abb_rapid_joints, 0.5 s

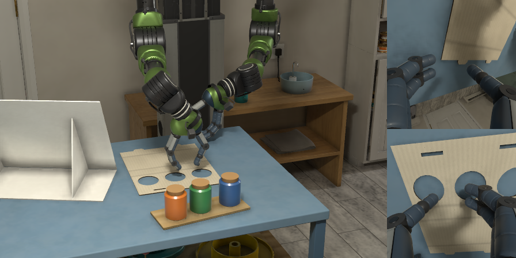R joints 10 24 66 40 -95 83, 609 -243 45, 1 0 -100, -3 -100 0, 39, tips 0 -28 145, 12 27 147, -12 27 147. L joints -32 -6 91 74 -50 97, 401 -141 49, 9 -56 -82, 13 -81 57, 46, tips 0 32 146, 12 -31 147, -12 -31 147. Torso joints 751. Base. Camera 2184 -733 807, -88 29 -37, 31 95 -1
T_ROB_R: MoveAbsJ [10.0,24.2,66.1,39.8,-95.3,83.4], vmax, fine, tool0;
T_ROB_R: g_MoveTo 38.8;
T_ROB_R: Set_thumb [0.0,-28.4,145.3];
T_ROB_R: Set_index [11.5,27.5,146.8];
T_ROB_R: Set_middle [-11.5,27.5,146.8];
T_ROB_L: MoveAbsJ [-31.7,-5.6,91.4,73.8,-49.8,97.1], vmax, fine, tool0;
T_ROB_L: g_MoveTo 46.0;
T_ROB_L: Set_thumb [0.0,32.0,145.6];
T_ROB_L: Set_index [11.5,-31.1,146.8];
T_ROB_L: Set_middle [-11.5,-31.1,146.8];
Set_torso [750.7];
Set_base [0.0,0.0,0.0];

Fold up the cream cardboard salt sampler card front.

T_ROB_R: MoveAbsJ [10.0,25.2,59.3,39.4,-91.0,80.0], vmax, fine, tool0;
T_ROB_R: g_MoveTo 39.3;
T_ROB_R: Set_thumb [0.0,-28.5,145.2];
T_ROB_R: Set_index [11.5,28.6,146.8];
T_ROB_R: Set_middle [-11.5,28.6,146.8];
T_ROB_L: MoveAbsJ [-32.6,-4.4,87.6,75.9,-48.4,94.3], vmax, fine, tool0;
T_ROB_L: Set_thumb [0.0,31.8,145.7];
T_ROB_L: Set_index [11.5,-31.5,146.8];
T_ROB_L: Set_middle [-11.5,-31.5,146.8];
